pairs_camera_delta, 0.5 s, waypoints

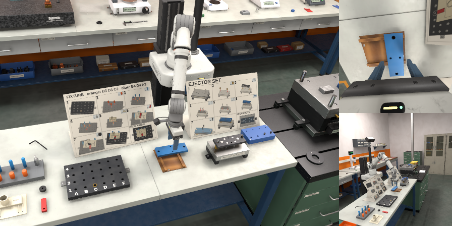R 15 141 1549, -8 77 63, -32 -62 72, 63. Base. Camera 1150, 8 -77 -63

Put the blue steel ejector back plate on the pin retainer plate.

position x=-5 y=+33 z=+27 rotation rx=-0.6 ry=+0.4 rz=+0.3 | base forward=+0 left=+0 turn_left=+0.0
